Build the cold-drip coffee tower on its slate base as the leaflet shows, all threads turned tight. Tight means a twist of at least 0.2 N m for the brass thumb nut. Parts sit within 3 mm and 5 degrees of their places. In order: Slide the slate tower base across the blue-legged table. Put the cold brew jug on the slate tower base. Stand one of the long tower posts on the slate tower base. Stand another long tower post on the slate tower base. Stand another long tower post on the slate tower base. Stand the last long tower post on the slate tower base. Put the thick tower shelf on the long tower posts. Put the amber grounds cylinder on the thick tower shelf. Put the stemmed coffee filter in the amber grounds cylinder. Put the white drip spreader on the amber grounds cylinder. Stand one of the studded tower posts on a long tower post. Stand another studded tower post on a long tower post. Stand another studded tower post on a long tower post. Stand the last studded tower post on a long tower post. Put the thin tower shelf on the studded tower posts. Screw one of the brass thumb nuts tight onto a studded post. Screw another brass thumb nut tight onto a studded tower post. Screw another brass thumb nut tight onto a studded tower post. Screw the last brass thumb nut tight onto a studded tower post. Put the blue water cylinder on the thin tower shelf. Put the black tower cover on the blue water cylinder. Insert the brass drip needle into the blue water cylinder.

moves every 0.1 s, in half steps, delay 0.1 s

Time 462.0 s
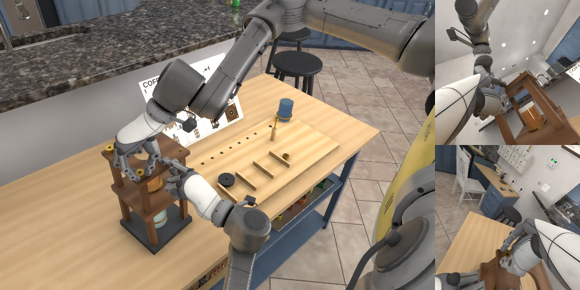C541 R457629374500600500406500467011t516537633i525562634m503566635r489544564e543554442 L472646380425549544543587477000t527415602i531383631m505456570r489460563e504648266

Rt502531486i497488495m503484493r500501498 L502510500
Rt502529487i498489495m502485493 L502510500i498527505
R498498504500512500500t501528488i498489496r500502499 L502508500
R498498502500538500500t501528489i498490496 Li498526505
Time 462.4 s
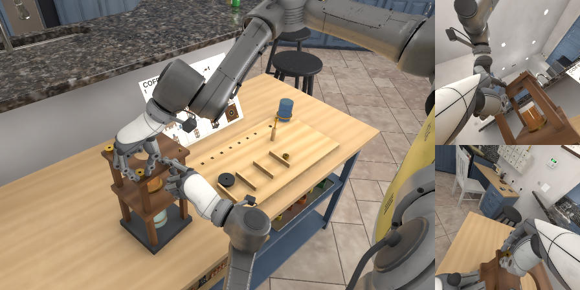C541 R457629374500600500405500468012t516536633i526562634m506568635r489545561e543554442 L472646380425549544543587476000t527415602i531384632m505456570r489460563e504648266

R498498500500550500500t501529488i497489496m500483492
R498498500500534500500t501528488i497491496m500482491e487508484 Li497525505
Rt501528488 L502508498i497524505
R500498502502502500500t501529488i498493497m500481491
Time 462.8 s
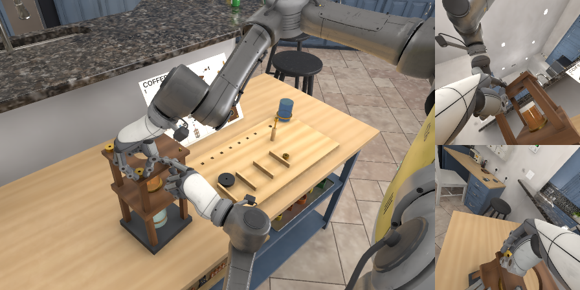C541 R457629374500600499400500493010t516537633i525559633m505568635r489547560e541557440 L472646380425549544543587476000t527415602i532384632m505456570r489460563e504649266

Rt501531486i498492497m500479490 Li496524504
Rt501532486
R502498504t500520493i499495498m501487495 Li496523504
Rt500503499i500499499m501498499 Li496522504
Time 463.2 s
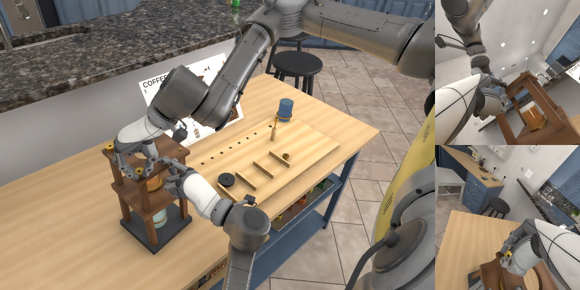C541 R457629374500600500400500493010t517538633i525559634m504568635r489547560e541556440 L472645380425549544543587476000t527415602i532384632m505456570r489460563e504649266

R504500506t500499500i500501500m501500500 Li496521504
Rt500499500m501500500
Ri500501500m501500500 Li496520504
Rt500499500m500500499
Rt499496500i500504500m499503500 Li497519504
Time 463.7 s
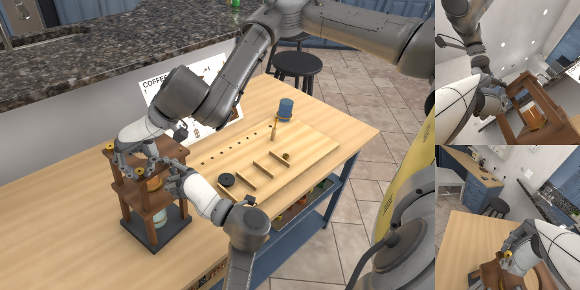C541 R457629374500600500400500493014t516535634i526562634m505571636r489547560e541556440 L472646380425549544543587476000t527415602i531384632m505456570r489460563e504649266

Rt499491500i500510501m500506500r500498504 Li497519504
Rt499493500i500513501m502506500r500497507
Ri499511501m502503500r500497507 Li497518504
Ri500503501m501499500r500499506
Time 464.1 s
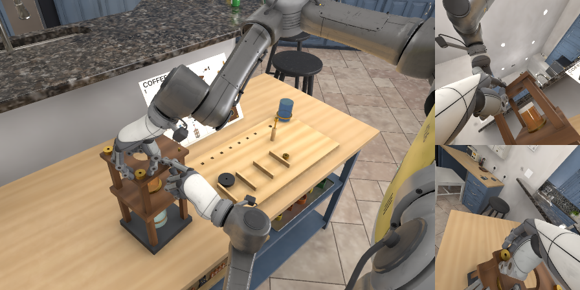C541 R457629375500600500400500493032t515528634i525575635m506577636r489544567e542556440 L472646380425549544543587476000t527415602i530384632m505456570r489460563e504649266

Rm500497500r500500504 L502506500i498517504
Rt500500501i500497500 Li499516503
R502498500 L502508500
Rr500500501 Li499515503
